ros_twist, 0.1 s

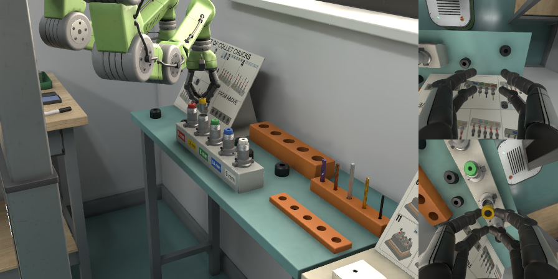R 429 141 174, 0 -1 -100, -92 38 -1, 17, tips 18 -17 146, 18 17 146, -18 6 146, -18 -5 146. L 440 423 188, 1 0 -100, 0 100 0, 42, tips 18 29 146, 18 -29 147, -18 -29 146, -18 29 146. Base. Camera -199 -1179 655, 41 83 -39, 89 -45 -1

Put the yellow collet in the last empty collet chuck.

right_twist: {linear: {x: 0.005, y: 0.003, z: -0.010}, angular: {x: 0.00, y: 0.00, z: 0.00}}
right_gripper: {position: 0.003}
right_thumb: {thumb_x: 0.000, thumb_y: 0.000, thumb_z: 0.000}
right_index: {index_x: 0.000, index_y: 0.000, index_z: 0.000}
right_middle: {middle_x: 0.000, middle_y: 0.000, middle_z: 0.000}
right_ring: {ring_x: 0.000, ring_y: 0.000, ring_z: 0.000}
left_twist: {linear: {x: 0.004, y: -0.004, z: 0.000}, angular: {x: 0.00, y: 0.00, z: 0.00}}
left_gripper: {position: 0.042}
left_thumb: {thumb_x: 0.000, thumb_y: 0.000, thumb_z: 0.000}
left_index: {index_x: 0.000, index_y: 0.000, index_z: 0.000}
left_middle: {middle_x: 0.000, middle_y: 0.000, middle_z: 0.000}
left_ring: {ring_x: 0.000, ring_y: 0.000, ring_z: 0.000}
cmd_vel: {linear: {x: 0.000, y: 0.000}, angular: {z: 0.00}}
